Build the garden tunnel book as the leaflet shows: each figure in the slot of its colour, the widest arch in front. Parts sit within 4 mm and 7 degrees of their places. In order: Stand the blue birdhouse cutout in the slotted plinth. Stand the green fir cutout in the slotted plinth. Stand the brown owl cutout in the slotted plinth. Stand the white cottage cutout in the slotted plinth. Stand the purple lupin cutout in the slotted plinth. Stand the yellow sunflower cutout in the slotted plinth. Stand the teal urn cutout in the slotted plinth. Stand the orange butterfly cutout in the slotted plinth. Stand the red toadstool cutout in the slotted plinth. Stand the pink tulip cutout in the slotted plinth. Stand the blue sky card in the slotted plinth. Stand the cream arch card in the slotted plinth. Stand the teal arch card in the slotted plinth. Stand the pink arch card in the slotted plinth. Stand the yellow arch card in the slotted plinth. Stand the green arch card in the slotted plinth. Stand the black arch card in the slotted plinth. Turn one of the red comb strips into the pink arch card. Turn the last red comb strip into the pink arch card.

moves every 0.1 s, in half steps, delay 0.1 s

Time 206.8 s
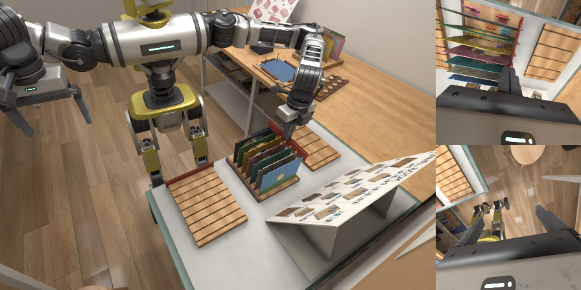C547 R413594347500600500407500462110e348541379 L561636383500600500587500549001e581584452

L500512500
L500512500
L500510500
L500510500
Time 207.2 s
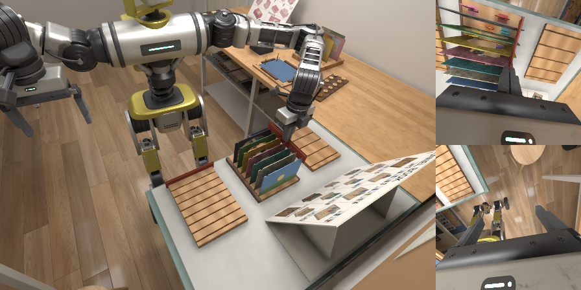C547 R413594347500600500407500462110e348541379 L561639383500600500587500549001e581585452

L500510500
L500510500
L498510500
L500510500
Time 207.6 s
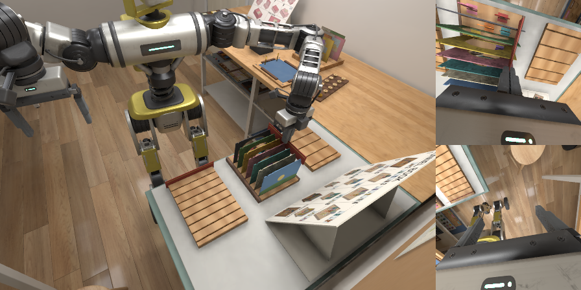C547 R413594347500600500407500462110e348541379 L561640383500600500587500549001e581585452

hold
L500502500
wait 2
L500502500500500500513
hold
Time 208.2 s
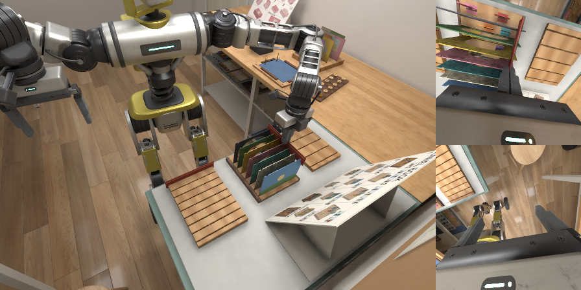C547 R413594347500600500407500462110e348541379 L560641383500600500587500550003e581586452

hold
hold
L500490500
L500472500e502484502
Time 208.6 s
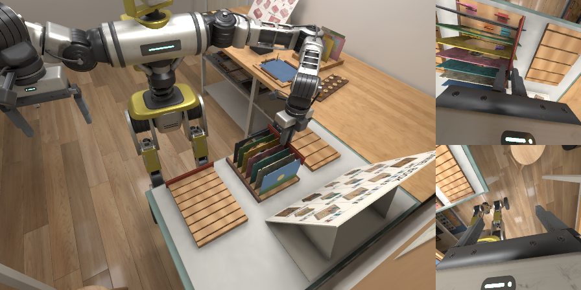C547 R413594347500600500407500462110e348541379 L560641383500600500587500550014e581586452

L498458500
L496456500500502500500
L484466498500510500500
L463484492500524500500
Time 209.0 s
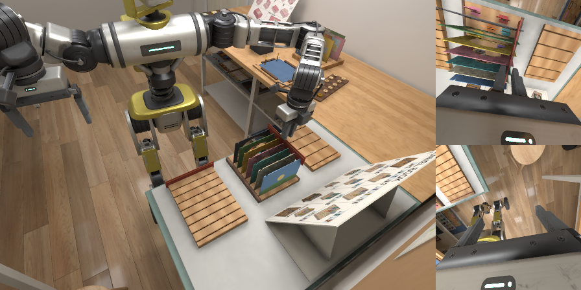C547 R413594347500600500407500462110e348541379 L560634383500600500587500549014e582583452

L444498488500534500500
L438506489500538500500
L439510491500538500500
L439512491500538500500
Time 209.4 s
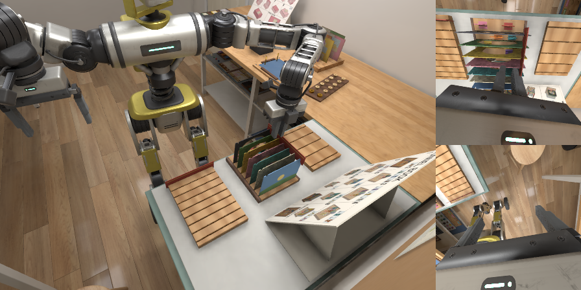C547 R413594347500600500407500462110e348541379 L548633381500600500597500525014e581584444

L436512489500538500500
L436512489500538502500
L438514489500538502500
L438516489500538500500
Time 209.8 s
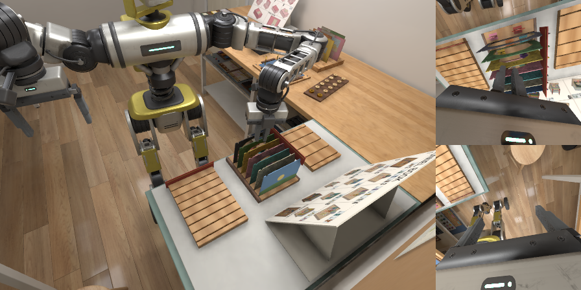C547 R413594347500600500407500462110e348541379 L535635379500600500600500497014e579586434

L436514489500540500500
L438514489500540500500
L439514491500538500500
L439514491500538500500
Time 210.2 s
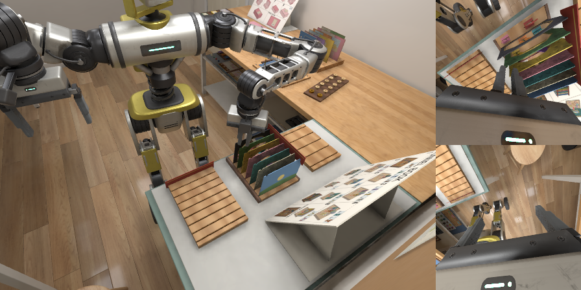C547 R413594347500600500407500462110e348541379 L521639377500600500595500468014e575589423

L438514489500538500500
L438516489500538502500e470504449
L438518489500538502500
L438518489500538500500
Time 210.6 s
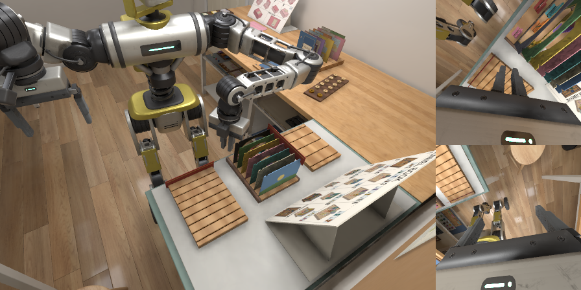C547 R413594347500600500407500462110e348541379 L510641375500600500584500446014e570591414

L436524489500538500500
L436528489498538500500
L441538491498536500500
L445552490500534500500
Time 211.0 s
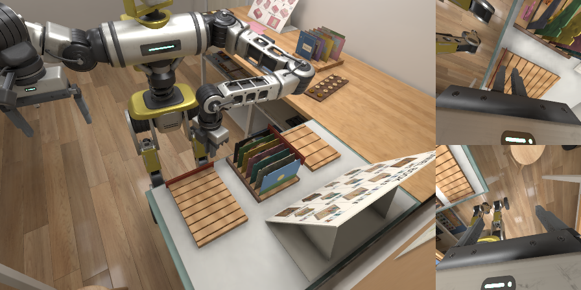C547 R413594347500600500407500462110e348541379 L494647372500600500563500422014e559595402

L457556493500526502500
L477546497500514502500
L494530499
L498514500
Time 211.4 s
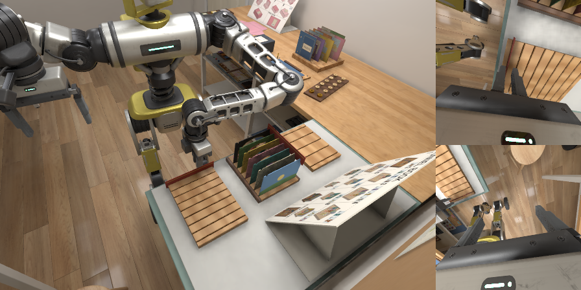C547 R413594347500600500407500462110e348541379 L487657371500600500550500413014e554600399

hold
L500500500
hold
hold
hold
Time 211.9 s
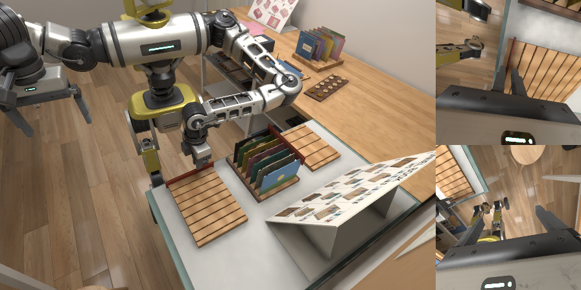C547 R413594347500600500407500462110e348541379 L487659371500600500550500413014e554601399

L487502493
L474506485
L470514483
L474520485
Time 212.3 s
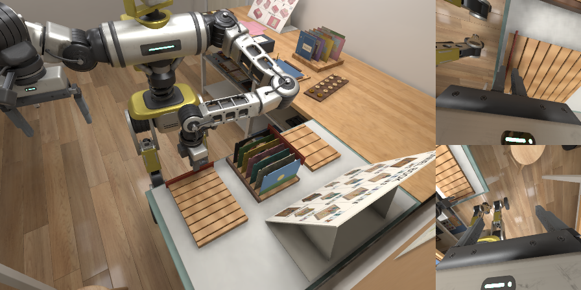C547 R413594347500600500407500462110e348541379 L483660369500600500550501413014e550602396

L485526492
L496526496
L500518500
hold
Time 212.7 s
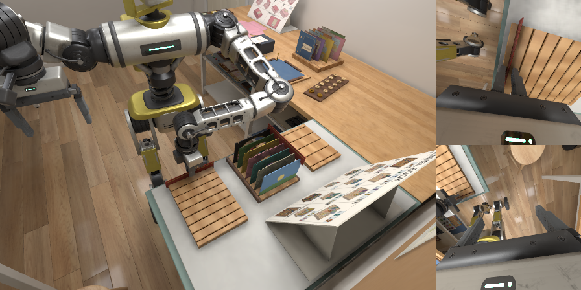C547 R413594347500600500407500462110e348541379 L481665368500600500550501413014e547604396

hold
L500500500500500500486
hold
hold
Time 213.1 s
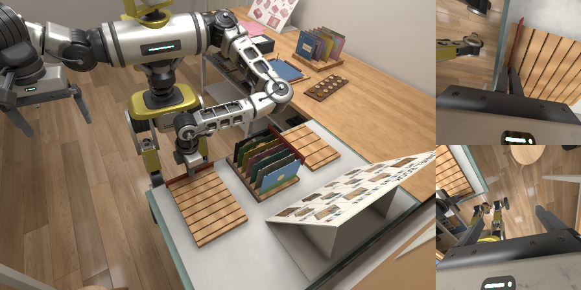C547 R413594347500600500407500462110e348541379 L481665368500600500550501413001e547604396

hold
L500496500
L500484500
L500466500
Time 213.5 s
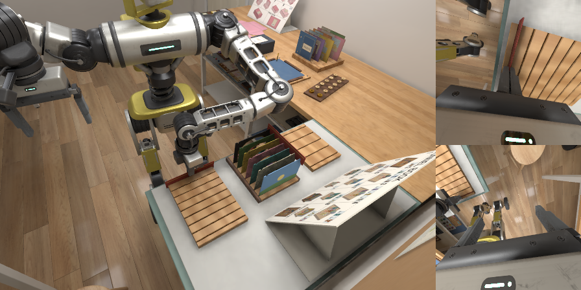C547 R413594347500600500407500462110e348541379 L481665368500600500550501413001e547604396

L504442500500498498500
L510424499500492500500
L524426499500480500500e523460503
L536442500500468500500e530468513
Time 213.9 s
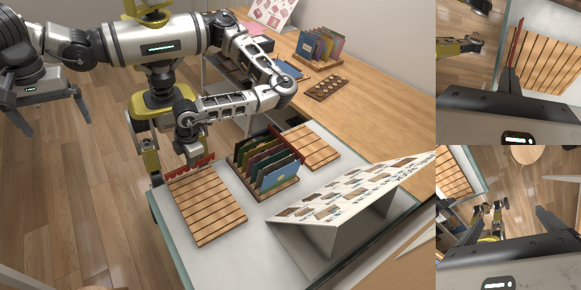C547 R413594347500600500407500462110e348541379 L483650368500600500556500417001e550597395

L540456499500464500500e530476517
L540464499500462500500
L542470499500462500500
L542472499500462500500
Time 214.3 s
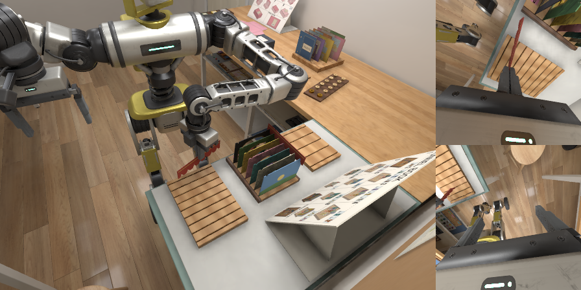C547 R413594347500600500407500462110e348541379 L491642367499600500574500433001e555593398

L542476499500464500500
L540478499502464500500
L540478499502462500500
L542478497500462498500
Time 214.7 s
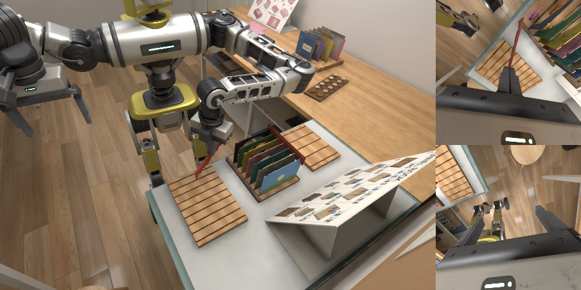C547 R413594347500600500407500462110e348541379 L501636367499600500591501459001e562591404

L542480499500464498500
L542480499500464500500
L542480499500462500500
L540480499500462500500
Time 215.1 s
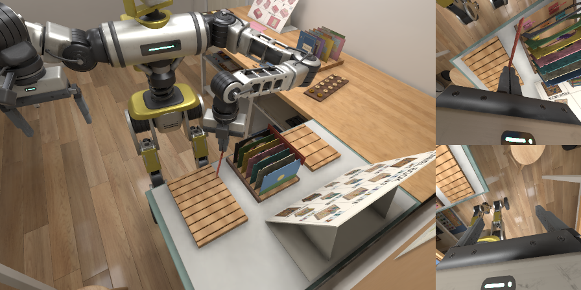C547 R413594347500600500407500462110e348541379 L509633367500600500598500482001e566589408

L540482499500462500500
L542484497500464500500
L542486497500464500500
L542488499500462500500
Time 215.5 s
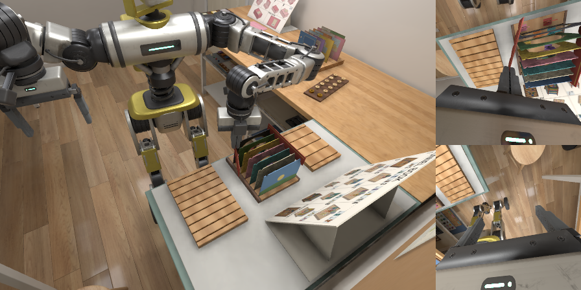C547 R413594347500600500407500462110e348541379 L519628367500600500599500514001e571587415

L542490499500462500500
L540494499500464498500
L540506499500464498500e513494525
L538518500500466500500
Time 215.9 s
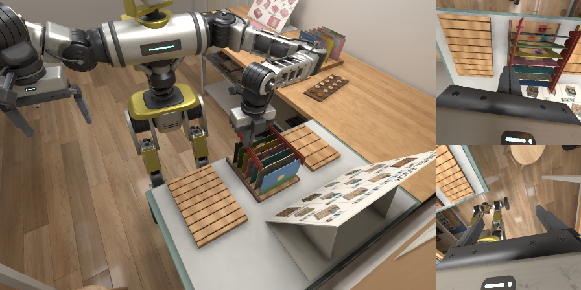C547 R413594347500600500407500462110e348541379 L528628366500600500592500540001e574586421

L524528499500478500500
L510530499
L502522500500498500500
L500510500
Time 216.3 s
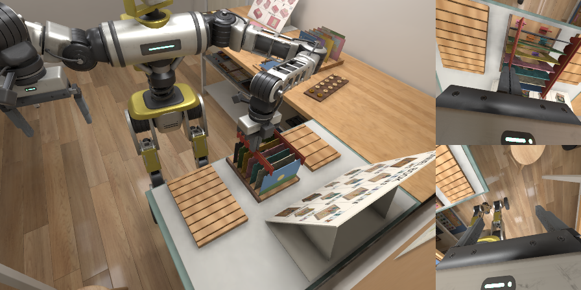C547 R413594347500600500407500462110e348541379 L531633366500600500587500549001e575587423

hold
L498502500
hold
L500500500
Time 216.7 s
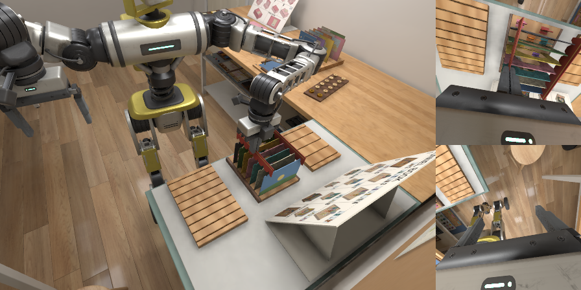C547 R413594347500600500407500462110e348541379 L531634366500600500587500550001e575588423

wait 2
L500502500
L500504502
L498508502
L500510500
L500512500
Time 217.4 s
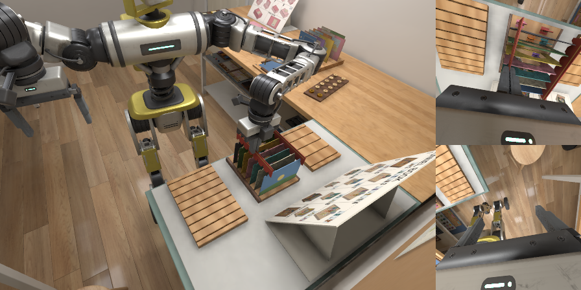C547 R413594347500600500407500462110e348541379 L531634367500600500587500550001e575588423

L500512500
L500510500
L500510500
L500510500
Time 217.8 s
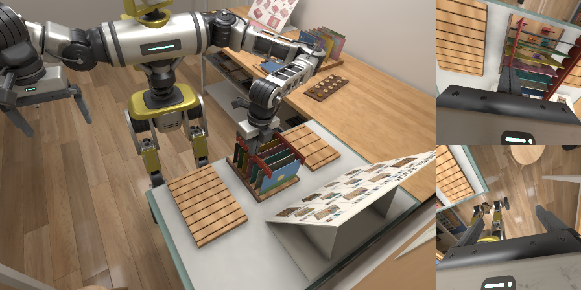C547 R413594347500600500407500462110e348541379 L531637366500600500587500550001e575590424

L500510500
L500512500
L500512500
L500510500
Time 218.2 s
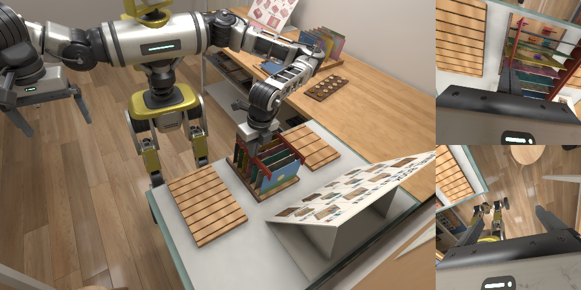C547 R413594347500600500407500462110e348541379 L531639367500600500587500550001e575591424

L500510500
L500510500
hold
hold
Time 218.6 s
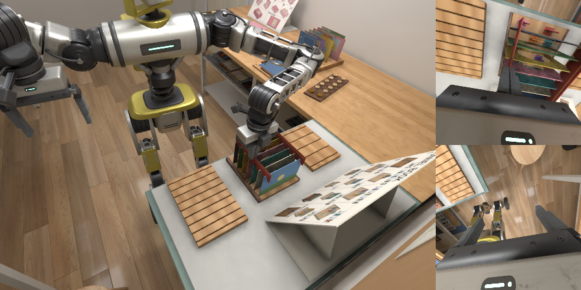C547 R413594347500600500407500462110e348541379 L531641366500600500587500550001e574591424

L500502502500500500515
hold
hold
hold
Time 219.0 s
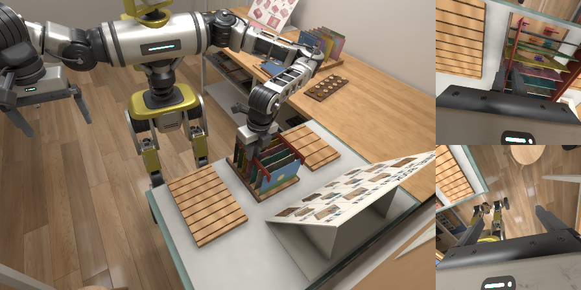C547 R413594347500600500407500462110e348541379 L531641367500600500587500550016e575591424

L500496500
L500486500
L500470500
L500444500
L496422504500500500540
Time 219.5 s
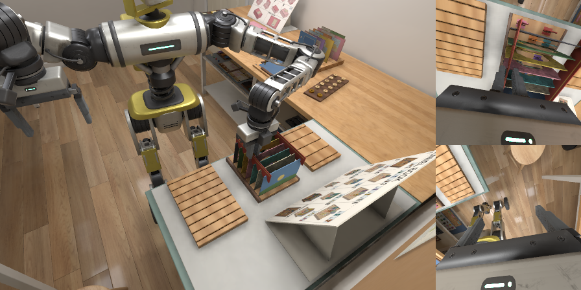C547 R413594347500600500407500462110e348541379 L531637367500600500587500550016e575589424

L486424520500500500540
L476440539500500500540e507470507
L470462556502500500524
L467480562
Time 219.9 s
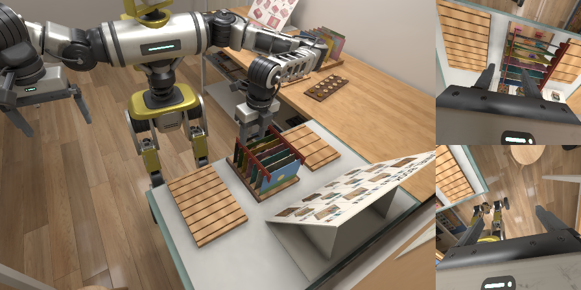C547 R413594347500600500407500462110e348541379 L528623371500600499587500550056e575584424

L471492548
L481498530
L492500515
hold
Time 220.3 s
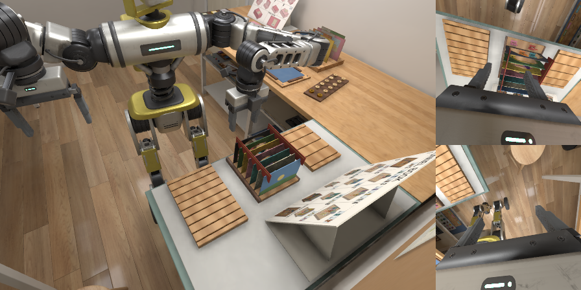C547 R413594347500600500407500462110e348541379 L523621381500600500587500550069e576583426

hold
hold
hold
hold
